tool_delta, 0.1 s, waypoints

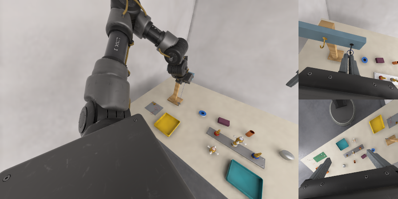R 346 117 133, 0 100 0, -49 0 87, 110. L 233 355 555, 48 70 52, 74 0 -68, 5. Base. Camera 629, 0 68 73, 100 0 0

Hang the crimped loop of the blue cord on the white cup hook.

R500500500 L501499493500490500495 B499500500
